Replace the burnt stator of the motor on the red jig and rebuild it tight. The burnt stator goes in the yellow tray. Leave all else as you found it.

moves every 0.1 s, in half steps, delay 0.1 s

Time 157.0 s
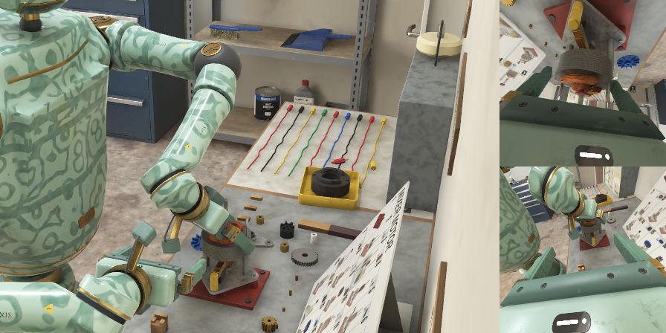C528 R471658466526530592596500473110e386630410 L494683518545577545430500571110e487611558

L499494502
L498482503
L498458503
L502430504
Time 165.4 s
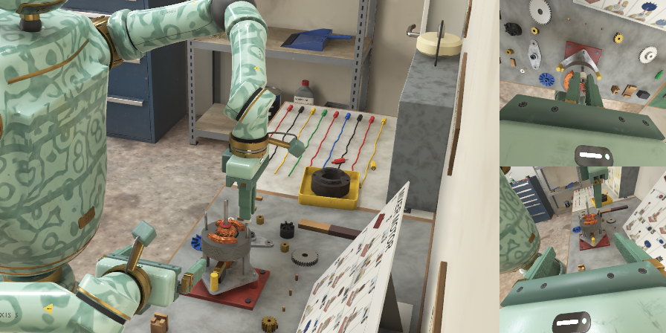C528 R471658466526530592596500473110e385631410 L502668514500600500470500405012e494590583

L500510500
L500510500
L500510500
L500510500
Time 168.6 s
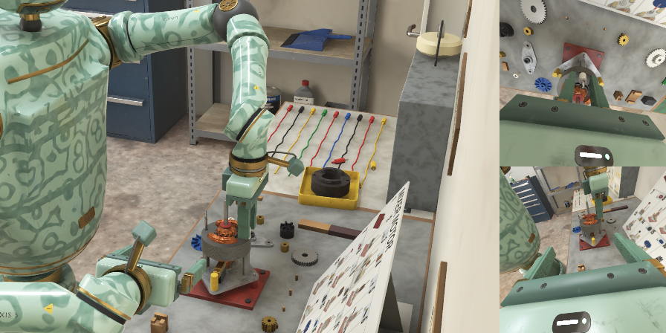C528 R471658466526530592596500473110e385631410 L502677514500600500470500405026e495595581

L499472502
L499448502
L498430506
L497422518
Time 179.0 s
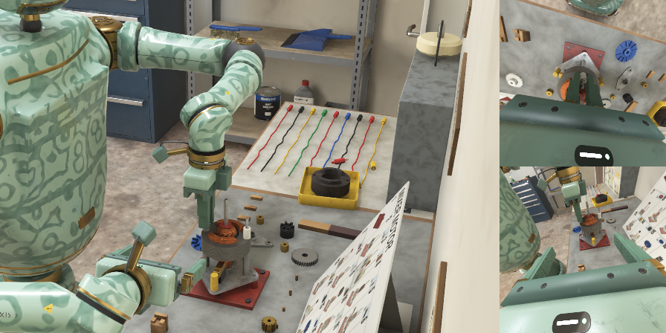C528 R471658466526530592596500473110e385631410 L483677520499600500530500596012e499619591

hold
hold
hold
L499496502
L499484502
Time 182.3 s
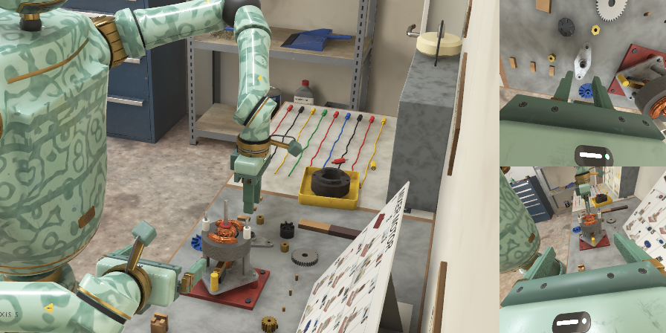C528 R471658466526530592596500473110e385631410 L504694555499600500471500404036e497604618

L500538500
L498516499
hold
hold
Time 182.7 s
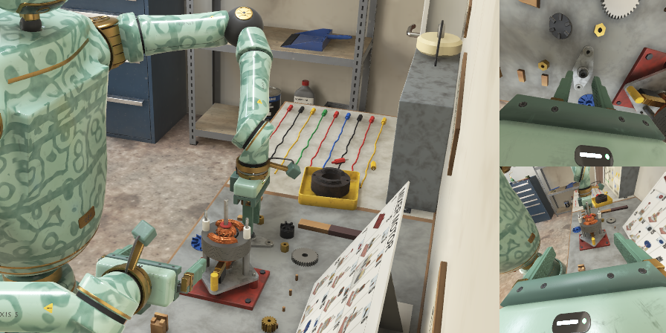C528 R471658466526530592596500473110e385630410 L504701555500600500470500404036e498608617

hold
L499498502
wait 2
L500500500
L500506500
L497514500
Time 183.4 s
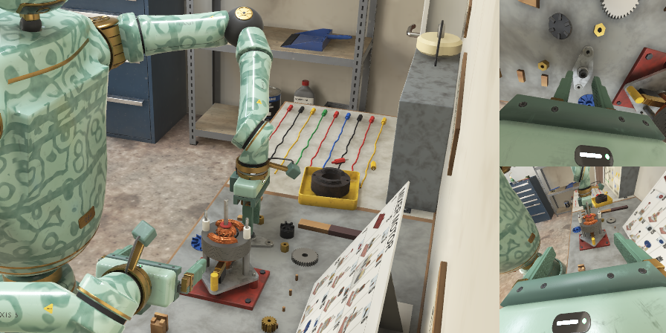C528 R471658466526530592596500473110e385630410 L505701555500600500470500405036e498609617

L499520502500502500500
L499524502
L500522500
L500518500
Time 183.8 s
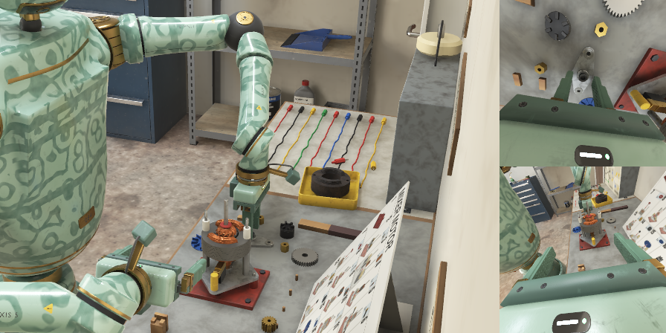C528 R471658466526530592596500473110e385630410 L504705555500600500469500405036e498611616

hold
L499502502
hold
hold
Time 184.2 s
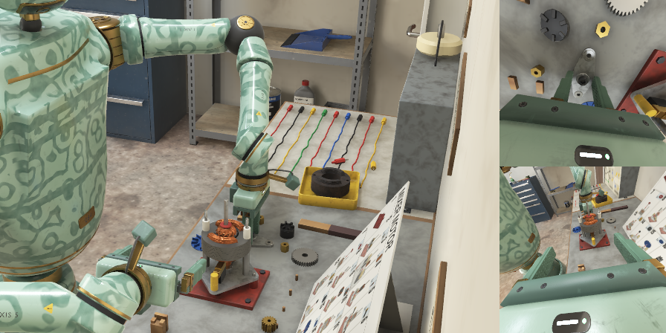C528 R471658466526530592596500473110e385630410 L504708555500600500469500405036e498613616

hold
L500498500500500500471
hold
hold
hold
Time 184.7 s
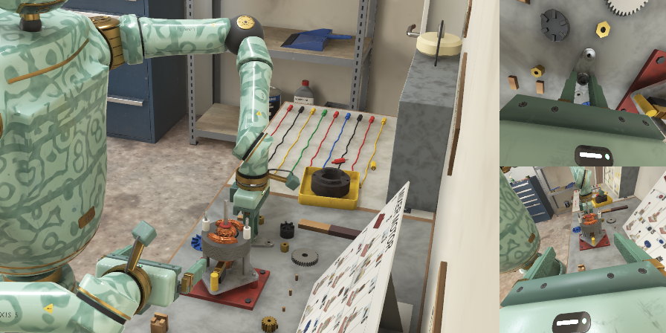C528 R471658466526530592596500473110e385630410 L505708555500600500469500405023e498613616

L497496500
L497488500
L500476500
L500460500
L500450500
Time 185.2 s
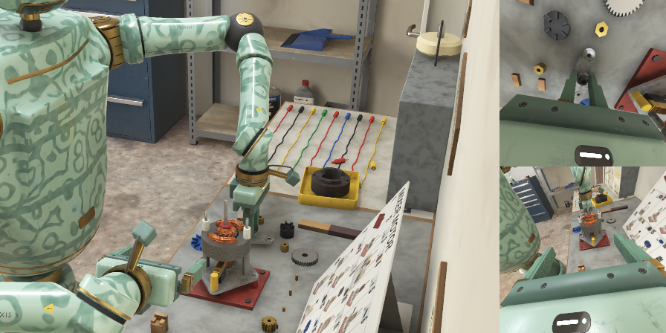C528 R471658466526530592596500473110e385630410 L504704555500600500470500405023e498611617

L498444499
L497446498
L497446493
L495446489
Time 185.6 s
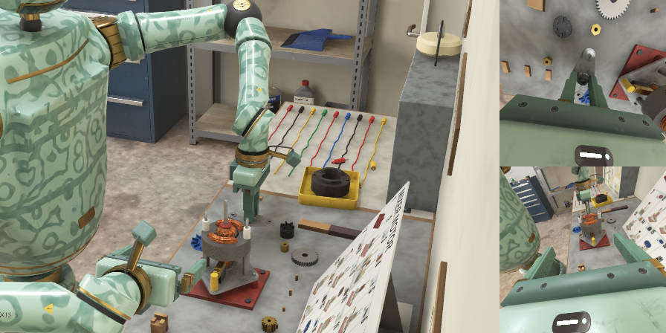C528 R471658466526530592596500473110e386630410 L504693555500600500469500405023e497604619

L495446487
L493448483
L493450478
L491452474
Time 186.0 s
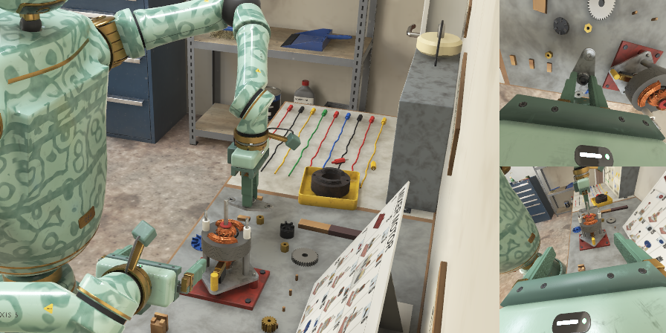C528 R471658466526530592596500473110e386631410 L503682552500600500470500405023e496597618

L491454471
L489454467
L487458466
L487460464
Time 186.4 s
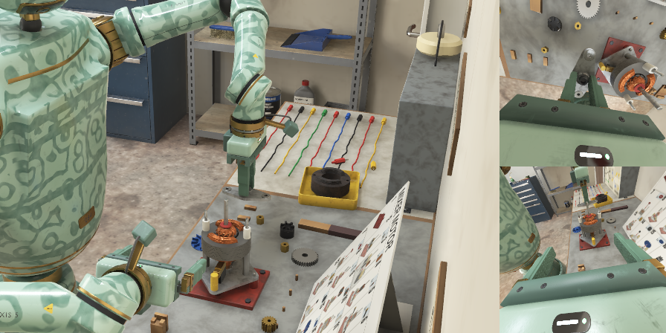C528 R471658466526530592596500473110e386631410 L501672545500600500470500405023e495591613

L486464461
L487468459
L487468456
L487468456
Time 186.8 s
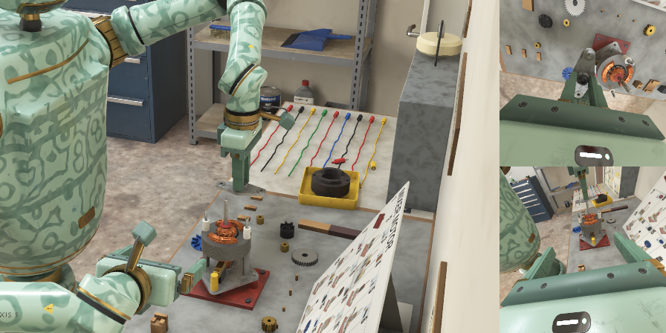C528 R471658466526530592596500473110e386630410 L499665537500600500470500405023e494586606

L486468458
L486468458
L484468457
L486470458
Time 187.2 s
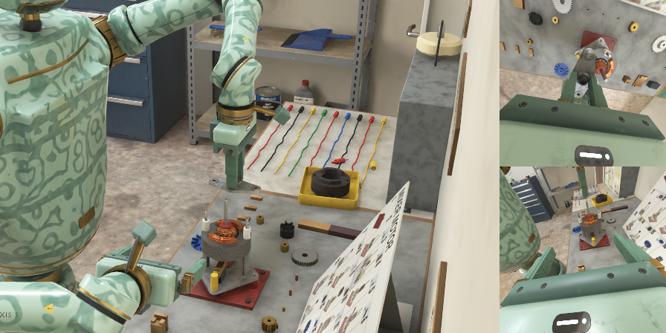C528 R471658466526530592596500473110e386630410 L495657526500600500470500405023e492581596

L487472459
L488476465
L490486473
L493498483
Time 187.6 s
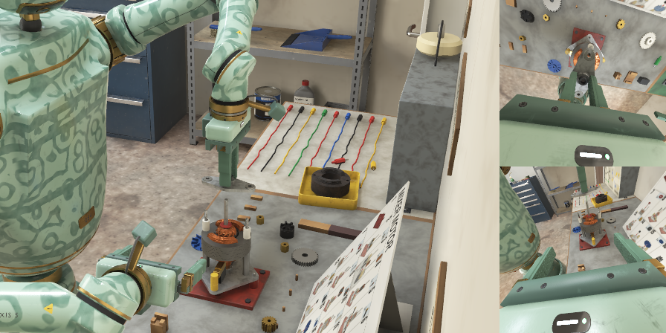C528 R471658466526530592596500473110e386630410 L493653519500600500470500405023e491579590

L495508489
L499514494500498500500
L500516500
L499516502
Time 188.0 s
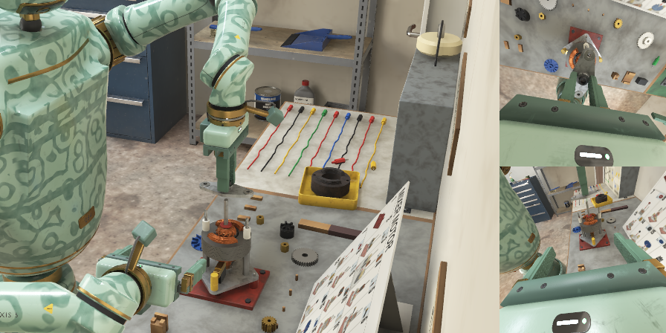C528 R471658466526530592596500473110e386630410 L493656517500600500470500404023e491581587

L499514502
L499510502
L500504500
L500500500
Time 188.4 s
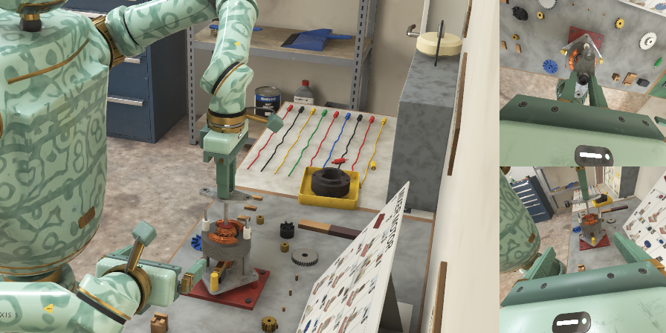C528 R471658466526530592596500473110e385630410 L492658517500600500470500405023e491582587

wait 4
L499498502
L499502502
L499506502
L499510502
L497510500
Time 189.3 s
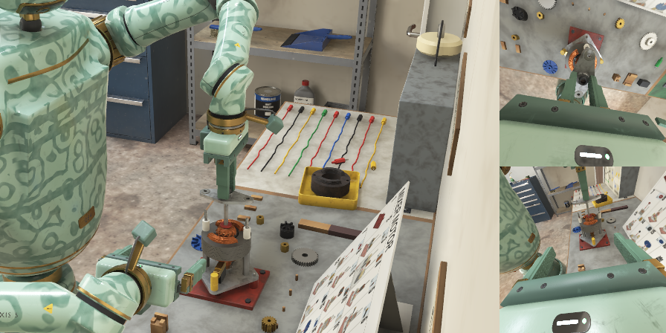C528 R471658466526530592596500473110e385630410 L493659517500600500470500405023e491582587

L497510500
L499510502
L500510500
L500510500
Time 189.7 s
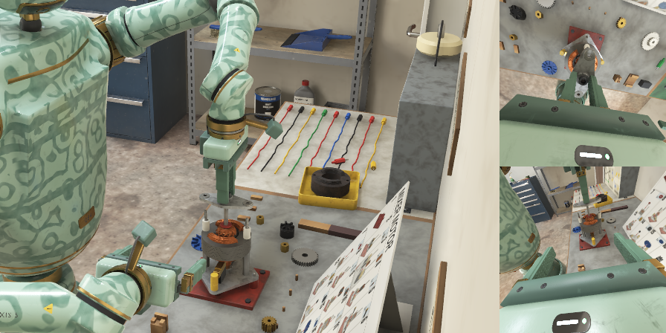C528 R471658466526530592596500473110e385630410 L492661517500600500470500405023e492583586

L499510502
L499510502
L500510500
L498510499
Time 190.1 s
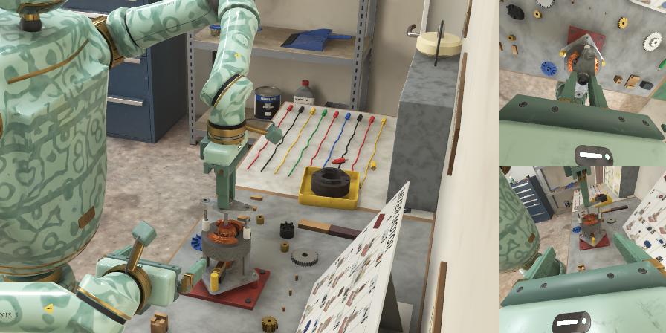C528 R471658466526530592596500473110e385630410 L492664517500600500470500405023e493585586

L497510500
L499510502
L499510502
L500510500
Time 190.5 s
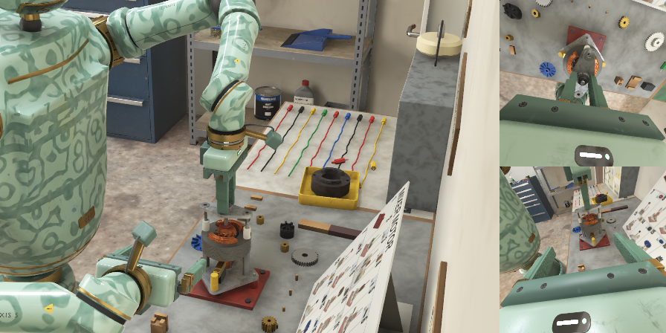C528 R471658466526530592596500473110e385630410 L492666517500600500470500405023e493587585

L500510500
L500508500
L499510502
L499510502
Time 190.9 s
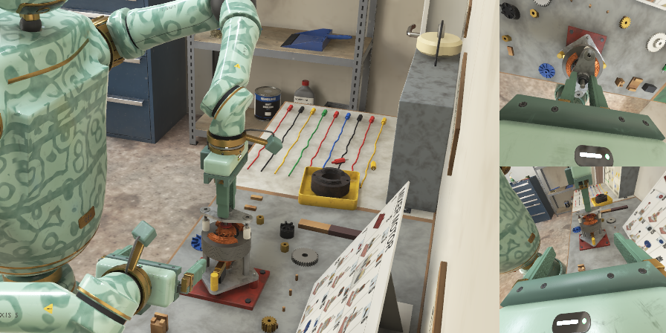C528 R471658466526530592596500473110e385630410 L493668517500600500470500405023e493588585

L499510502
L500510500
L500510500
L497510500
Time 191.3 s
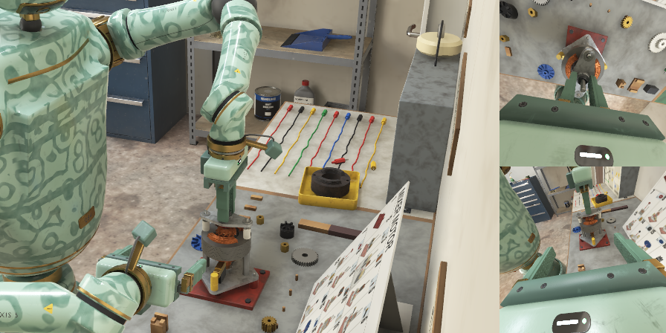C528 R471658466526530592596500473110e385630410 L493671517500600500470500405023e494589585

L497506500
hold
L500502500
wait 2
L500500500
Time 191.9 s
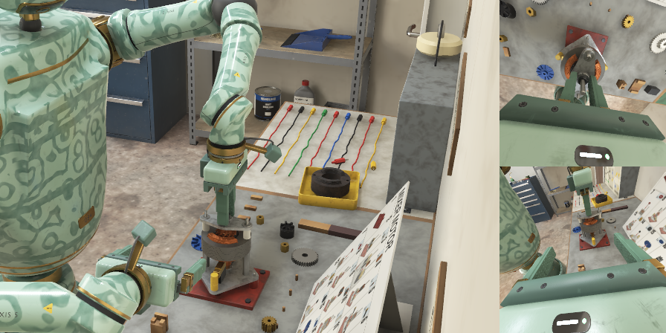C528 R471658466526530592596500473110e386630410 L492672517500600500470500405023e494590584

L500498500500500500513
hold
L499498502
hold
L499496502
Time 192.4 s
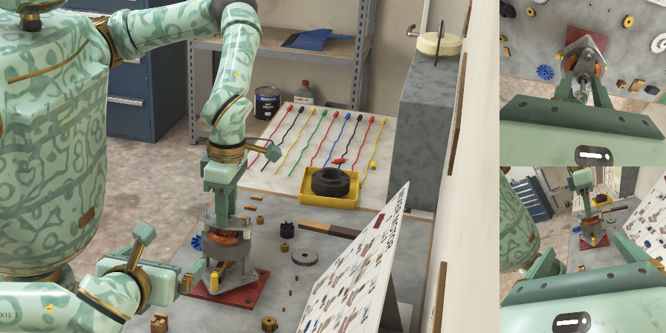C528 R471658466526530592596500473110e385631410 L492672517500600500470500405036e494590584

L500488500
L500472500
L499450502
L499434502
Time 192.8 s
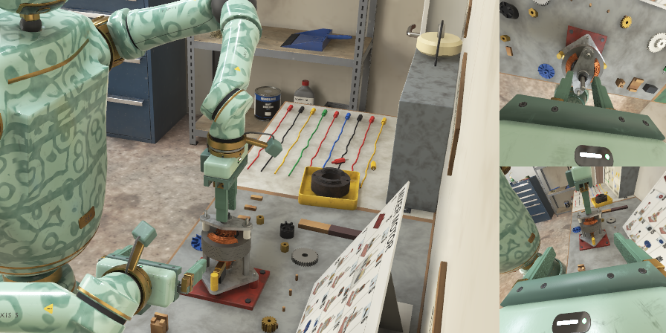C528 R471658466526530592596500473110e385630410 L493668517500600500470500405036e494588585

L501440508
L504460518500500500492
L511490540
L518514562
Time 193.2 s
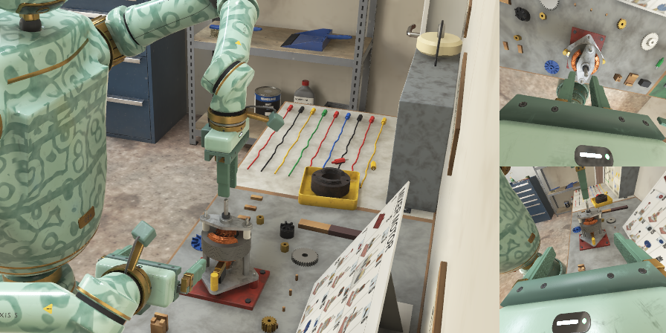C528 R471658466526530592596500473110e386630410 L494658521500600500470500405028e492582591

L524530583
L528538598
L531542605e503520593
L531542608e497526594
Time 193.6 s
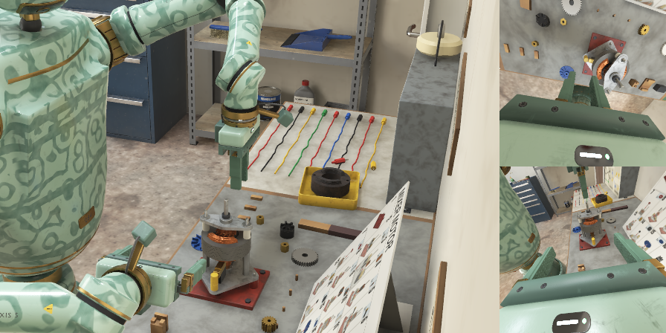C528 R471658466526530592596500473110e386630410 L499665538500600499470499405028e494585604

L533542606
L531542605
L530548602
L528556596
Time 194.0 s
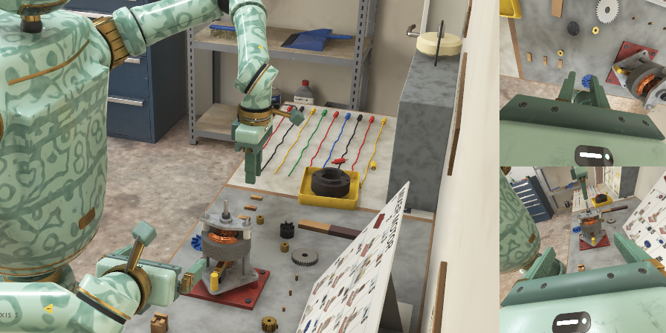C528 R471658466526530592596500473110e385631410 L506674561500600499470499405028e493592625

L521574571
L513590544
L507594522e507562507
L503586507e508562499
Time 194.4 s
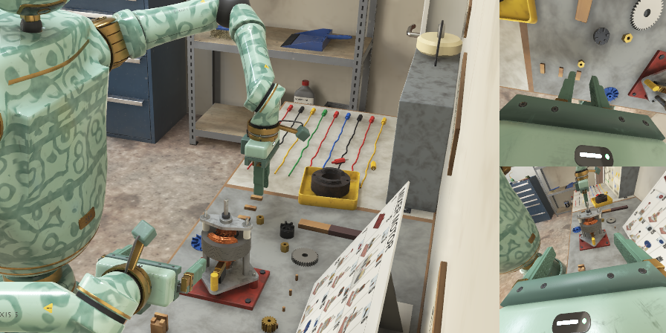C528 R471658466526530592596500473110e385631410 L510691574499600500470500405028e490603636

L500562500
L498536499
L498516499
hold
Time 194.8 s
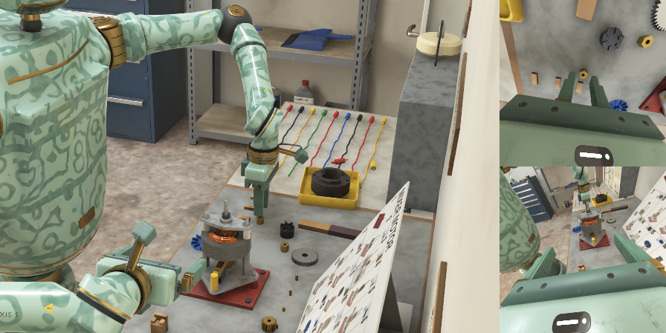C528 R471658466526530592596500473110e385631410 L510703575500600500470500405028e492612635

hold
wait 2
L498510499
L498522499
L498526499500502500500
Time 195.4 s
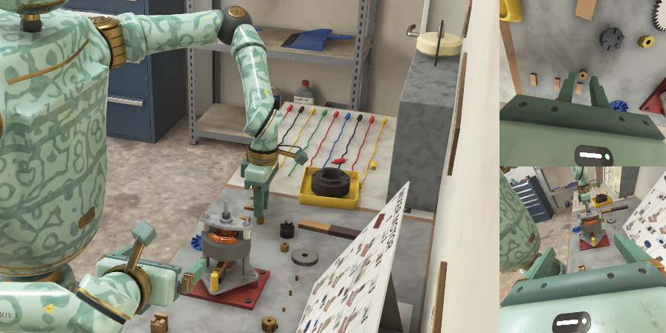C528 R471658466526530592596500473110e385631410 L510705574500600500470500405028e492614635

L498524499
L497514500
hold
hold
